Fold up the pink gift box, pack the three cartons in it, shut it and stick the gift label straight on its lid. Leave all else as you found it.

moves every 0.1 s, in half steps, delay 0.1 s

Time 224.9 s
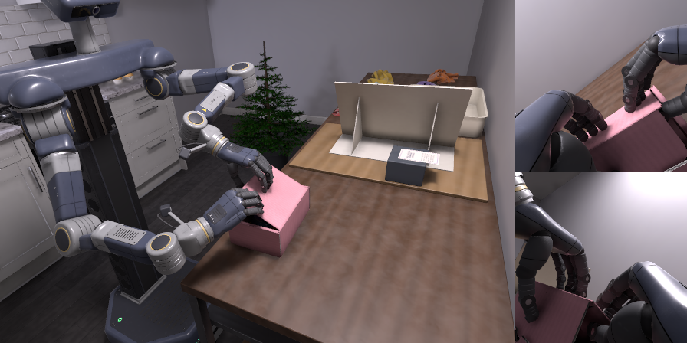C530 R488616414561545565553415508011t514531624i519558624m503556623r488554621l473557609e376626409 L489615432531594485415535540048t515488625i521425626m504423626r488425622l472427609e482563521

R500498496492496498500t500487499i501518500m501516501r500516500l500516500 Li500505499m500504499r500501500
R496498498492496500500t501488499i501512501m501512502l499512500 L496500504
R496500498492496502500t501492500i501504501r500510501l500507499 Lr500501500
R498498498492496504500i501499501
R494496492494496504500t501501501 Lt500495500m500504500l500502500
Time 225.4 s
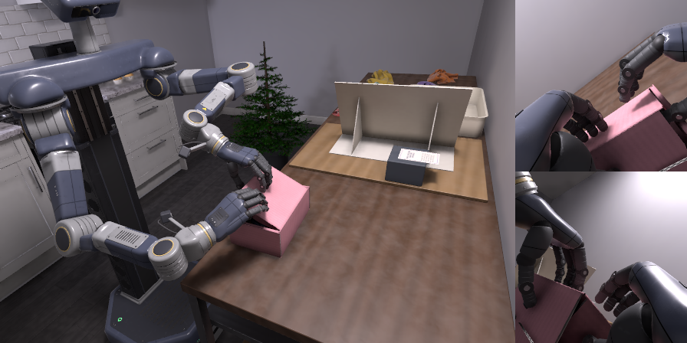C530 R488617412559549564552416516041t515516624i520573625m503572625r488572621l473574609e378624406 L489615432531594485415535540046t515486624i521426625m504424625r488426622l472428609e482563522

R489496482496498502500t500505500m500501500e499486480 Lt500496500r500501500
R485496470t500505500 Lt500497500i500503500
R481496463498498500500 L498500502502500502500t499498500i500502500
R476494453 L496504502504500510500t500499500
R472494443 L494510504509500518500i500501500m500503499
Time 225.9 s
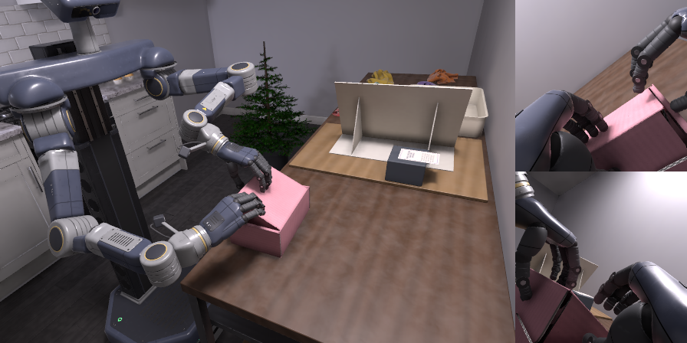C530 R484616405557552564553418519037t515520624i521572625m503573625r488573622l473575609e377620401 L489615432530594486415533541045t514486625i521426625m504425626r488427622l473430609e482563522

R466490435 L494512506513500526500i500501500
R462482429 L496508504515500530500t501498500i500496500m500497500r499495500l500490500
R454468427e489466464 L496508504515500532500e500500498
R456462443e491476476 L498508502513500528500m501497500e498500496
R475476473e493482482 L498504502r500499500
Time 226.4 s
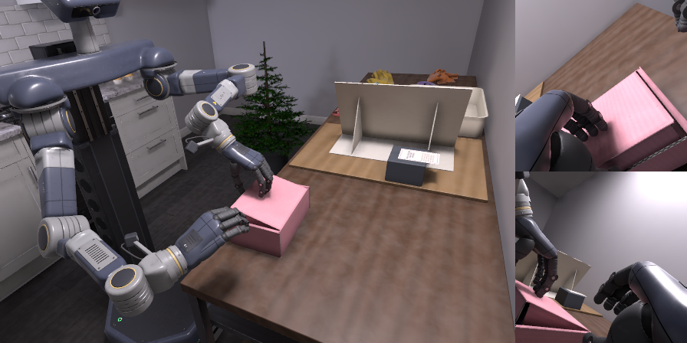C530 R474611385557552564553418519037t515521624i521572625m503573625r488573622l473575609e375614394 L487618433505600498410505543046t515484625i521424625m504422625r487423622l473421610e482564522

Re498490490
hold
R500498504 Lm500501500
R498496502
R494494496 L500500502500500504500
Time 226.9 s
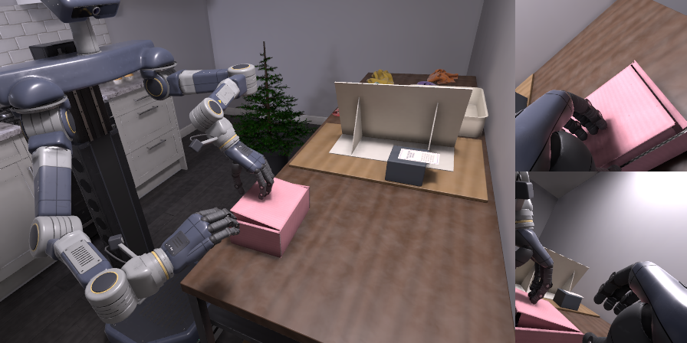C530 R472609383557552564553418519037t515521624i521572625m503573625r488573622l473575609e374613393 L486619433502600500410502543046t515484624i521423625m504421625r487422622l473420609e482564521

R490490490 L500502502502500508500m500502500
R492490492 L500508502504500514500
R496494498 L498512502509500516500
L498508502506500512500
R498498502 L498504504
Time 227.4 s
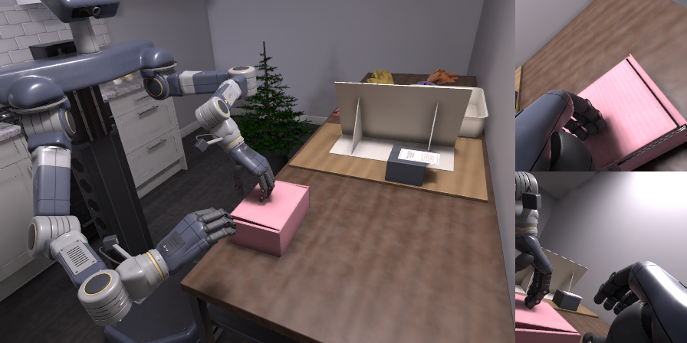C530 R471608381557552564553418519037t515521624i521572625m503573625r488573622l473575609e374612392 L486620433491600505410490543046t515484624i521422625m504423625r487422622l473420609e482566520

hold
Li501501500
Lm500499500
L500500502
R500498504
R498496506
Li500501500
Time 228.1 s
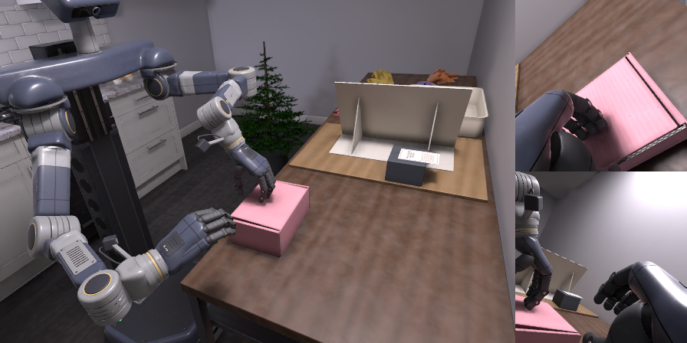C530 R471608382557552564553418519037t515521624i521572625m503573625r488573622l473575609e374612392 L486621433491599504410490543046t515484624i521423625m504422625r487422622l473420609e482566521

R498498504
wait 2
L498502504
L498506504
L498512502
L500514502i499501500
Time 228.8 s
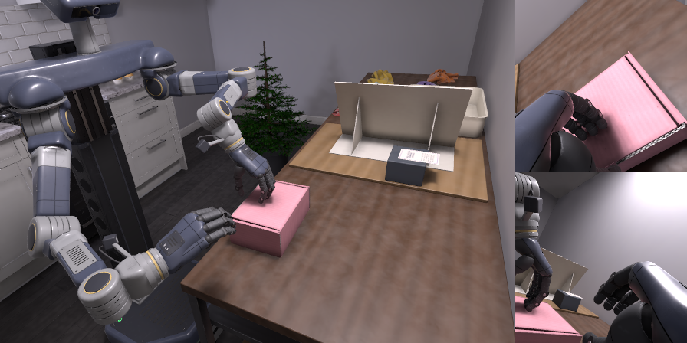C530 R471607382557552564553418519037t515521624i521572625m503573625r488573622l473575609e374613393 L486622433491599504410490543046t515484624i521423625m504422625r487422622l473420609e482567521

L500512502
L498512504
Li500499500
L498514504
hold
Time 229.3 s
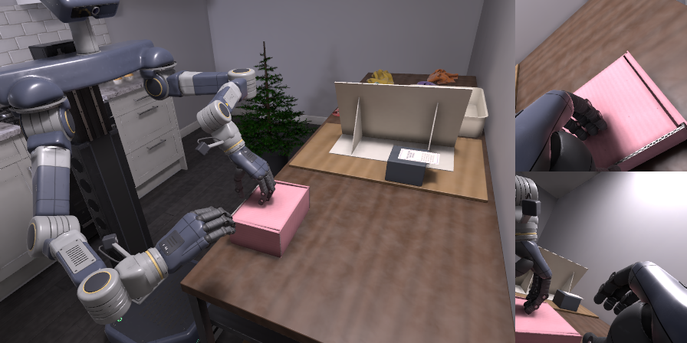C530 R470607382557552564553418519037t515521624i521572625m503573625r488573622l473575609e374613393 L486623433492600503410491543045t515484624i521424625m504423625r487422622l473420609e482567521

Li500498501
hold
Li501497501m499499501
hold
L498510504t500499500i501499501r500503500l500503500
L498498504t500491499i500503500m500501500
L500482504t501482497i500508499m500504499
L502462510t502477495i500513498m501507499
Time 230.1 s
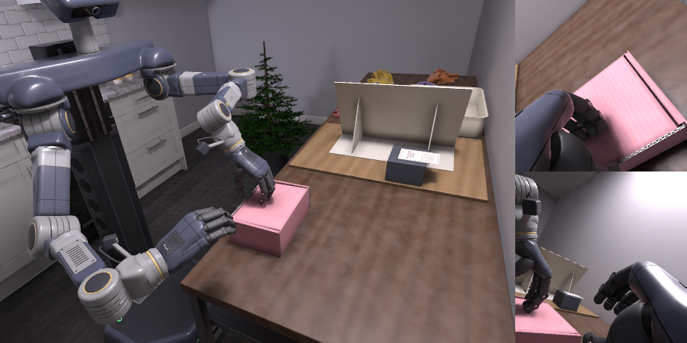C530 R471608382557552564553418519037t515521624i521572625m503573625r488573622l473575609e374613393 L486621433491600504410490543034t515475624i521428625m504425625r487425622l473423609e482567521

L505444522t500506501i500498501m500501501
L507430536i500493501e505462528
Re502496498 L511422546e505458538
L514418550m500499500e505464542
L511428542e503470536
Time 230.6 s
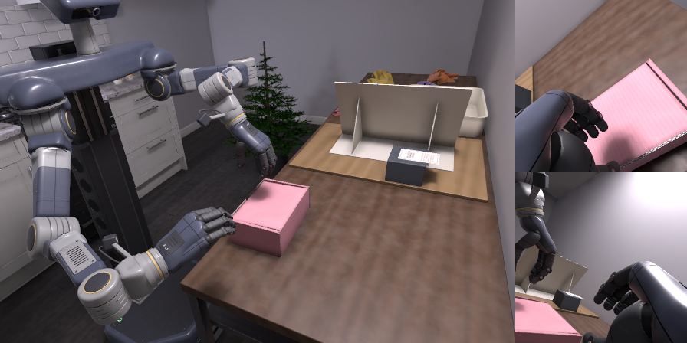C530 R471607382557552564553418519037t515521624i521572625m503573625r488573622l473575609e374612392 L489602442491600504410490543039t515480624i521426625m504426626r487425622l473423609e483557529

L505462524e501484518
Le500496504
hold
hold
B500501499
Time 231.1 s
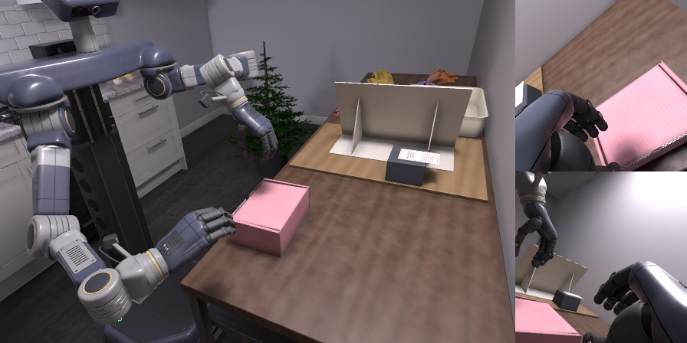C530 R471607382557552564553418519037t515521624i521572625m503573625r488573622l473575609e374612392 L490598445491599504410490543040t515481625i521425625m504426626r487425622l473423609e483555532

B501503494
B503507485
B504512474
B506517464
B507521456
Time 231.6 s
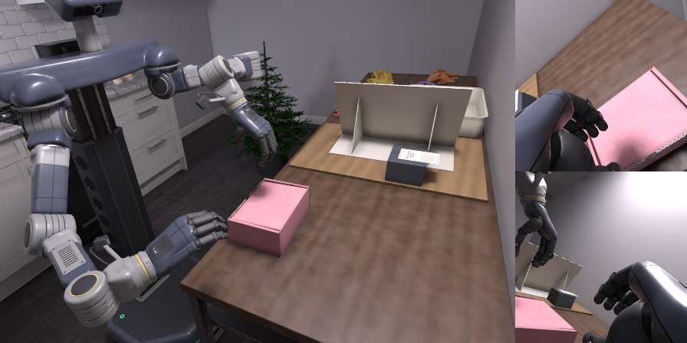C530 R465607378561552560555418515037t515521624i521572625m503573625r488573622l473575609e369612396 L489598439491599505414490550040t515481625i521425625m504426626r487425622l473423609e489555526

B509525449
B510528442
B512531435
B513533429
B514535425
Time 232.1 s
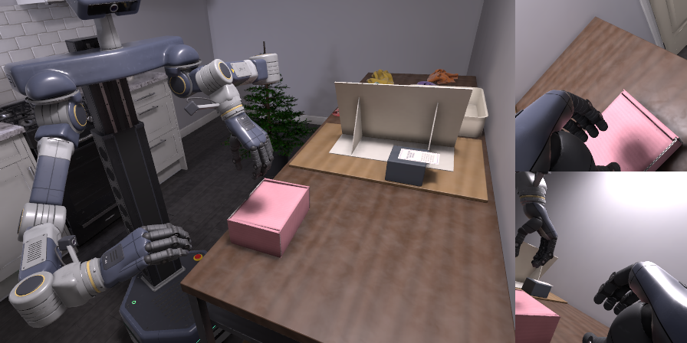C530 R447607368574552544557418502037t515521624i521572625m503573625r488573622l473575609e358612408 L484598422493599507428490568040t515481625i521425625m504426626r487425622l473423609e504555507

B514536423
R500498504500500502500 B515537422
B515537421
B514537422
B514536425
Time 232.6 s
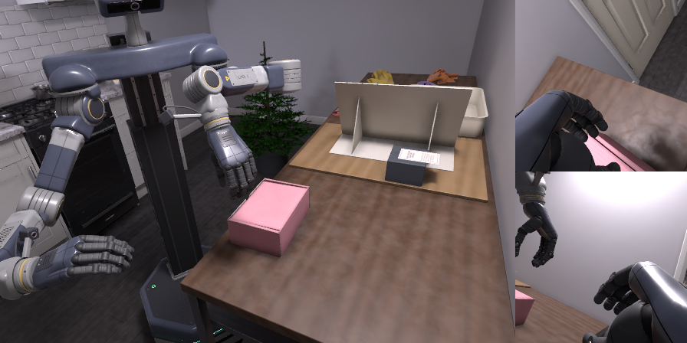C530 R418607363583552518555418483037t515521624i521572625m503573625r488573622l473575609e347612427 L471598402495599509454490588040t515481625i521425625m504426626r487425622l473423609e517555478

B513534428
B512531432
B511529438
B510526445
B508523452
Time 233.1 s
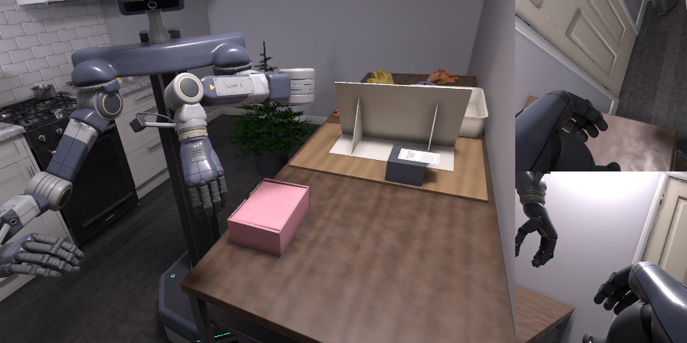C530 R398607364585552499550418471037t515521624i521572625m503573625r488573622l473575609e343612445 L459598390497599510475490596040t515481625i521425625m504426626r487425622l473423609e520555452

B507519461
B505514470
B503510480
B502505489
hold
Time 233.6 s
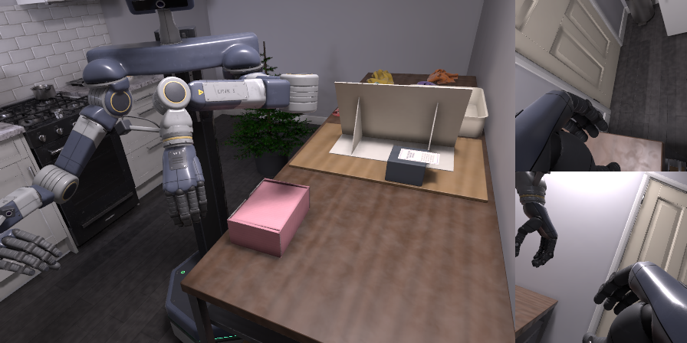C530 R390607367585552490547418466037t515521624i521572625m503573625r488573622l473575609e343612452 L452598386498599510485490598040t515481625i521425625m504426626r487425622l473423609e520555441

hold
L500498502
hold
hold
hold
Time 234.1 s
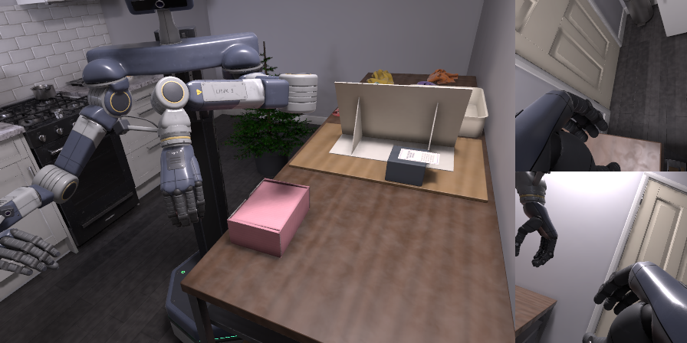C530 R389607366585552490547418467037t515521624i521572625m503573625r488573622l473575609e343612452 L452598386499599510485490598040t515481625i521425625m504426626r487425622l473423609e520555441

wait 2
L504498502
L516494493498498500500
L539488483498496500500e516510507
L567482470496492502500e530518515
L599476461494488502500e543528523
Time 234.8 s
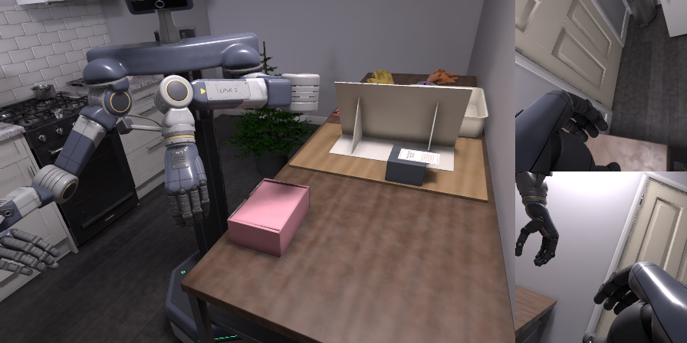C530 R389607366585552490547418467037t515521624i521572625m503573625r488573622l473575609e343612452 L458596383498600509482491598040t515481625i521425625m504426626r487425622l473423609e524557443

L633472456494484500500e549528530
L667470459496480500500e557534540
Re502496496 L699470472496476500500e562540550
L730474491494472498500e566542564
L753482518498468496500e562548572
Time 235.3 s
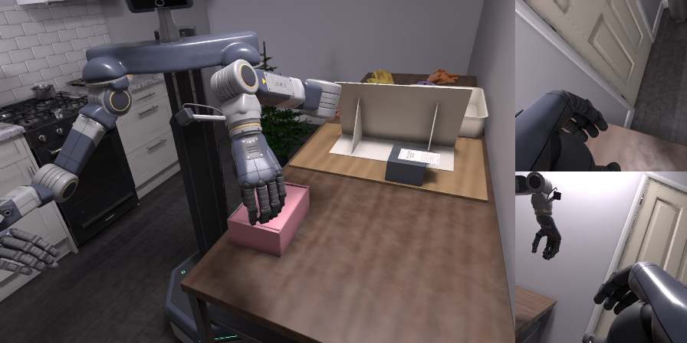C530 R389608366585552490547418467037t515521624i521572625m503573625r488573622l473575609e343612452 L502588372496600504464495593040t515481625i521425625m504426626r487425622l473423609e541567457

L768488554500464498500e559544580
L773502591504464498500e553546588
L766516628506464500500e545544593
L747528660508464502500e535544595
L718538685510464504500e525542591
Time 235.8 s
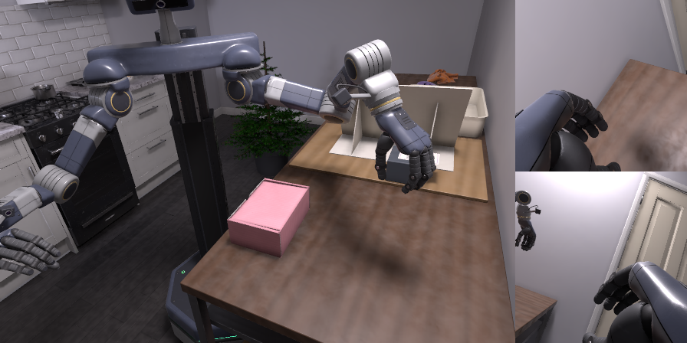C530 R390607366585552490547418467037t515521624i521572625m503573625r488573622l473575609e343612452 L576589396495600505435493576040t515481625i521425625m504426626r487425622l473423609e554579482

L682544698510468506500e515542586
L644548700508472508500e506540578
L610550691508474510500e502530572
L577548670508480508500e498526560
L551540642506484508500e496522548
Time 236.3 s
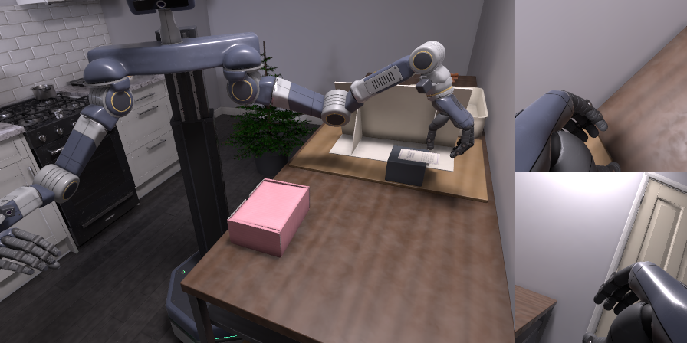C530 R390607367585552490547418467037t515521624i521572625m503573625r488573622l473575609e343612452 L618602449484598511418481554040t515481625i521425625m504426626r487425622l473423609e556589503

L529530607504488506500e495516534
L516520570504492504500
L505510534
hold
hold
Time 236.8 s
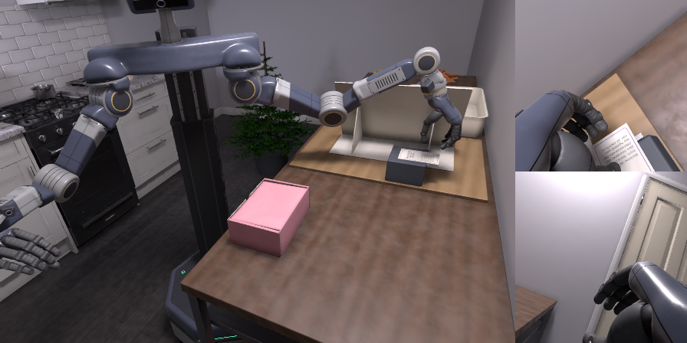C530 R390607367585552490547418467037t515521624i521572625m503573625r488573622l473575609e343612452 L624609471478597512415475547040t515481625i521425625m504426626r487425622l473423609e555591509

hold
hold
L496496502
L494494500
hold
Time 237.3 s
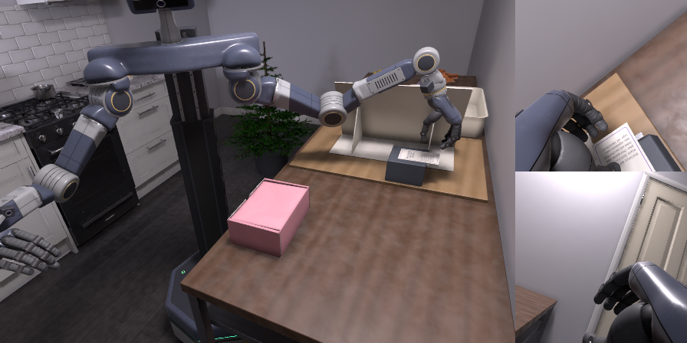C530 R390607367585552490547418467037t515521624i521572625m503573625r488573622l473575609e343612452 L624609470479597512415476547040t515481625i521425625m504426626r487425622l473423609e555591509

hold
hold
L516522501502500506500
L532546501506498512500
L528552501506498514500
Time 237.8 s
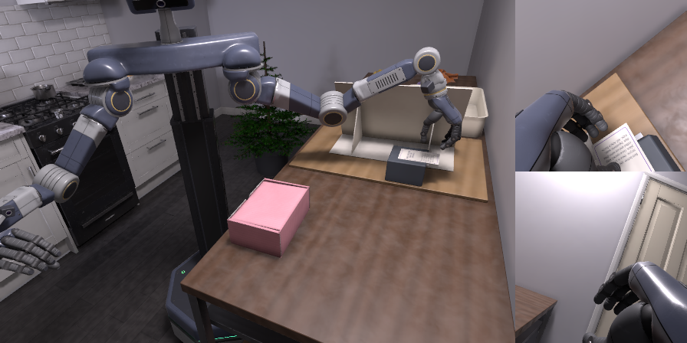C530 R390607367585552490547418467037t515521624i521572625m503573625r488573622l473575609e343612452 L626612470475596513416472546040t515481625i521425625m504426626r487425622l473423609e556588507

L516548501506500514500
L502540504506500512500
L492528506506500510500
L484514511504500508500
L478504513
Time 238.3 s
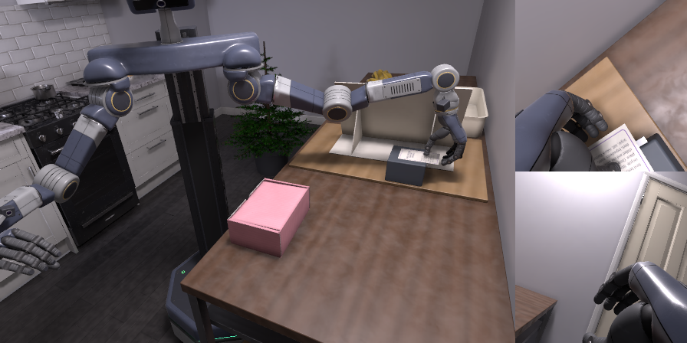C530 R390607366585552490547418467037t515521624i521572625m503573625r488573622l473575609e343612452 L628623471463591519420459544040t515481625i521425625m504426626r487425622l473423609e557585502

L484500511
hold
hold
hold
L498496500t500494500i500504500m500506500r500506500l500504500
L498494500
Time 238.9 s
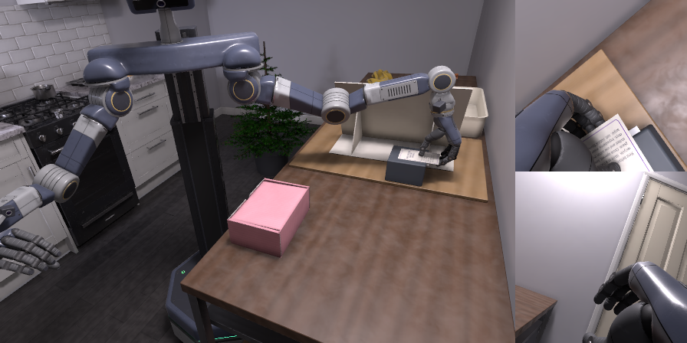C530 R390607366585552490547418466037t515521624i521572625m503573625r488573622l473575609e343612452 L626623472463591520420458544038t515480625i521426625m504427626r487426622l473424609e557587504

L500494500t500494500i500504500m500506500r500506500l500504500
L500494500t500495500i500504500m500506500r500506500l500505500
L500494500t499496500i500504500m500506500r500506500
L500494500t499496500i500504500m500506500r500506500l500500499
Lt500495500i500504500m500506500r500506500l500499500
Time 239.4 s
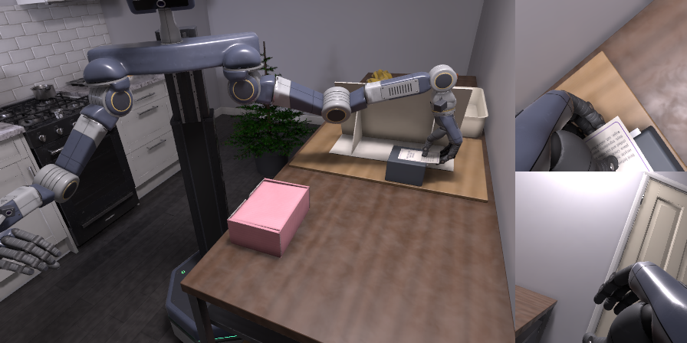C530 R390607366585552490547418467037t515521624i521572625m503573625r488573622l473575609e343612452 L626623472463591520420458544022t515472625i521433625m504436626r487436622l472430609e557586503

L500496500i500504500m500506500r500506500
L502494500t500495500i500504500m500506500r500506500
L502494500t500495500i500504500m500506499r500506500
L500494500t500495500i500505500m500506499r500506500
L500494500t500497500i500505500m500505500r500505499
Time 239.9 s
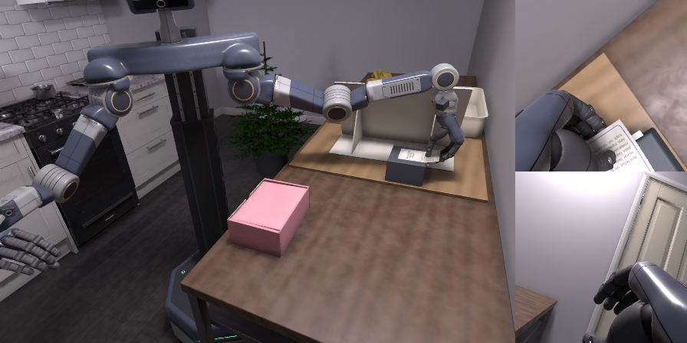C530 R390607366585552490547418467037t515521624i521572625m503573625r488573622l473575609e343612452 L627622471463591520420458544008t515465625i521439625m504446625r487445622l472429609e557584503

L502494500t500500499i500505500
L502496500i500505500
L500496500i500505500
Li500505500
Lt500494499i500502499m500503499r500504500
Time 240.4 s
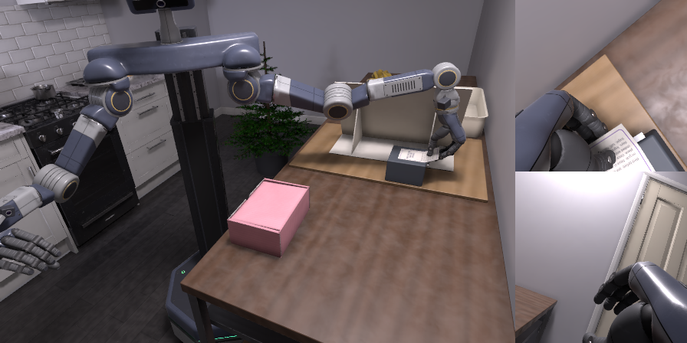C530 R390607367585552490547418467037t515521624i521572625m503573625r488573622l473575609e343612452 L627621471463591520420458544003t515466624i521446626m504450626r487449621l472429609e558583502

Lt501487496i500504497m500504498l500501500
Lt502482494i499506496m501505497
Lm501506497
L500496502l500501500
L498488502m500506497
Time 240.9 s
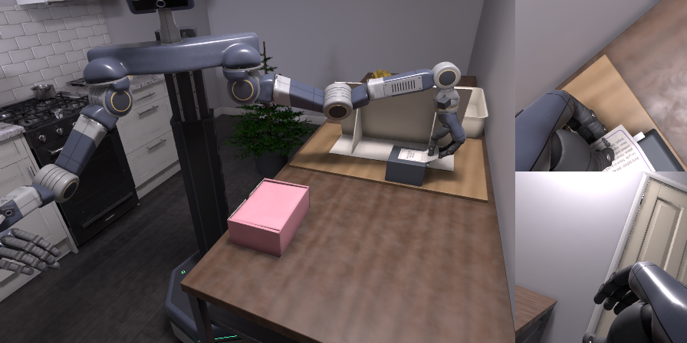C530 R390607367585552490547418467037t515521624i521572625m503573625r488573622l473575609e343612452 L627621471463591520421458544000t515463624i520449624m504451625r487453621l472429609e558583502

L494480504l501501500
L494474504t501487495l501501500
L492472504m501507496
L488464508498500496500
L482456511498500494500
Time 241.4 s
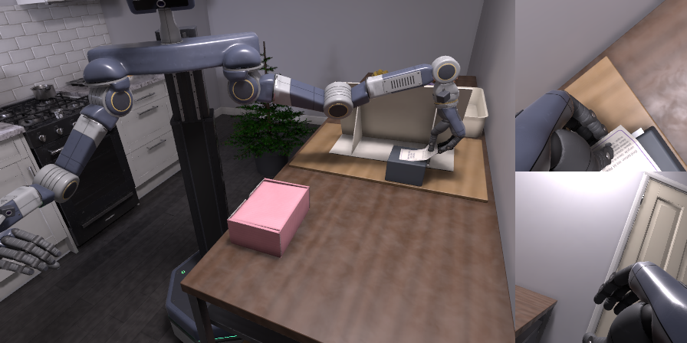C530 R390607366585552490547418467037t515521624i521572625m503573625r488573622l473575609e343612452 L626615472463591519420459544000t515461623i520449624m504452625r487453621l473431609e558583504

L480454513496500492500
L480452513496500490500
L478444513494500488500
L478436513492500486500
L478432513489500484500e501500524
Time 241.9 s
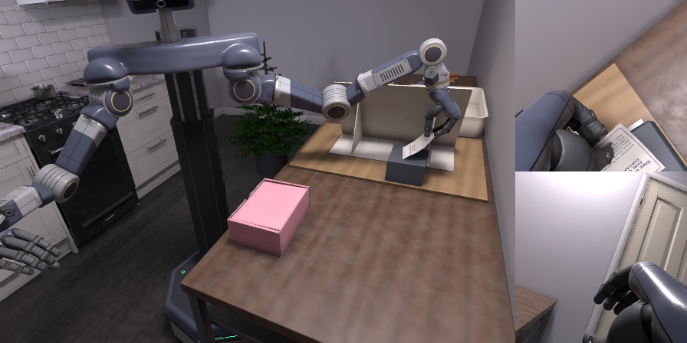C530 R390607367585552490547418467037t515521624i521572625m503573625r488573622l473575609e343612452 L621601474473595515417469546000t516461623i520449624m504452625r487453621l473431609e557586510

L478434513489500484500
L484456511
L494484504498500498500
hold
hold
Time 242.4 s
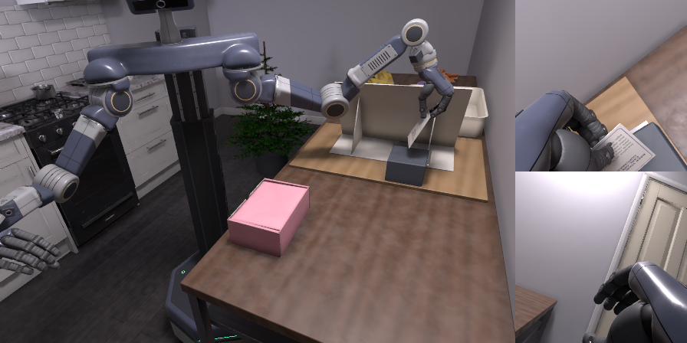C530 R390607367585552490547418467037t515521624i521572625m503573625r488573622l473575609e343612452 L618590476482598509414480547000t516461623i520449624m504452625r487453621l473431609e557586513

hold
hold
hold
L498500504
hold
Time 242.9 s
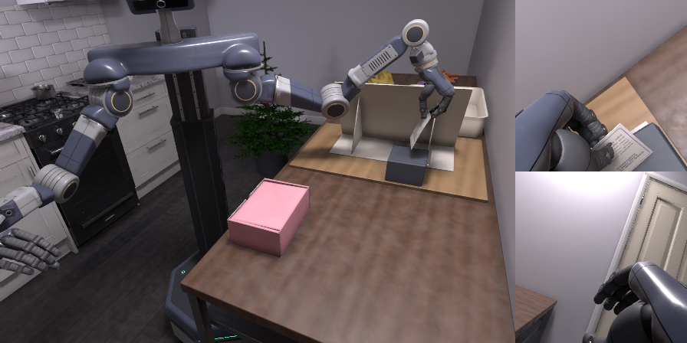C530 R390607367585552490547418467037t515521624i521572625m503573625r488573622l473575609e343612452 L619591476482598509414479547000t516461623i520449624m504452625r487453621l473431609e557586513

hold
hold
R498496502 L498494502
R498486502e500484498 L498484502t499488496i500505498l500501500e500484500
R498470502e500468498 L498470502e500470500
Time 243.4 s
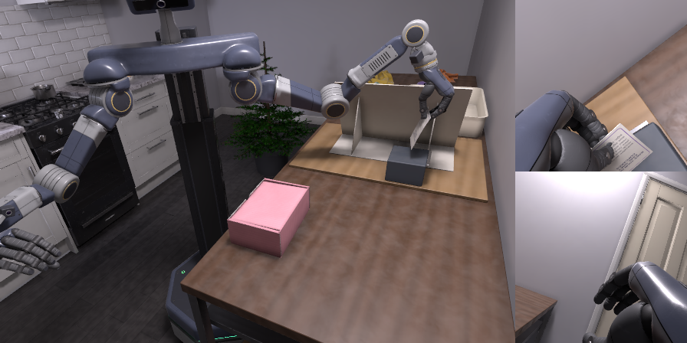C530 R390607366585552490547418466037t515521624i521572625m503573625r488573622l473575609e343611452 L619590476481598509414479547000t515461623i520449624m504452625r487453621l473431609e557585513

R498458502e500458498 L498456502e500460498
R498448504e500456498 L496448502e502454496
R498446502e500456498 L496446502e502450498
R498454502e500458498 L498452502e502456498
R498460502e500460498 L498458502e500460498
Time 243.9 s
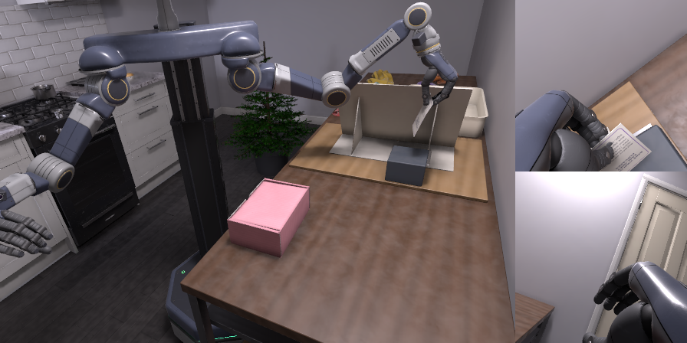C530 R390594366585552490547418467037t515521624i521572625m503573625r488573622l473575609e343599452 L619578476482598510414479547000t515461623i520448624m504452625r487453621l472431610e557572513

R498462502e502460498 L498460502e500462498
R498464502e502460498 L498462502e500462500
R498462502e502460498 L498462502e500462500
R498460502e500460498 L498458502e500460498
R498462502e500460498 L498460502e500462498
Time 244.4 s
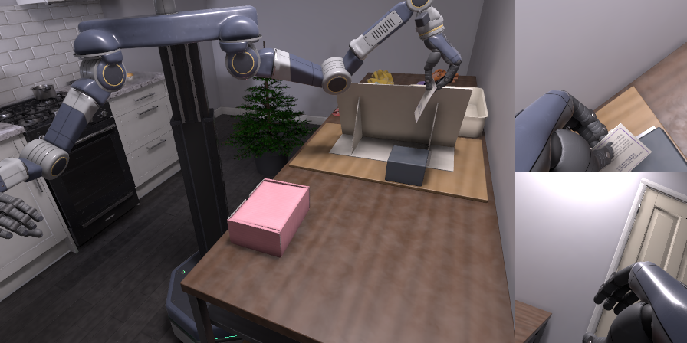C530 R390583366585552490547418466037t515521624i521572625m503573625r488573622l473575609e343588452 L619567476482598510414479547000t515461623i520448624m504452625r487453621l472431610e557562513

R498466502e502462500 L498466502e498466500
R498476504e502464500 L498476502e496474500
R498488504 L498488502
hold
hold
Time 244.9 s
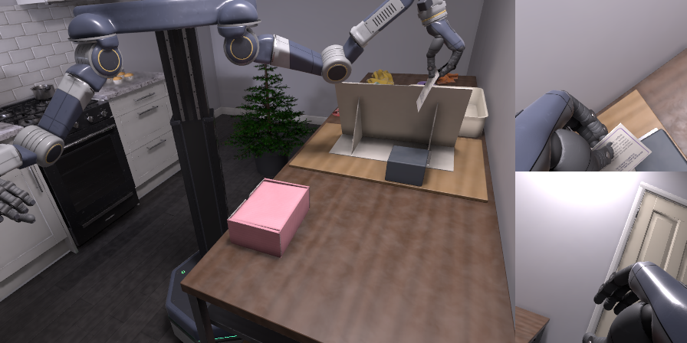C530 R390577367585552490547418467037t515521624i521572625m503573625r488573622l473575609e343582452 L619561476482598509414479547000t515461623i520448624m504452625r487453621l472431610e557556513

hold
R498498502
hold
L496498498500502500500
L491500484500508500500
L485502466500516502500
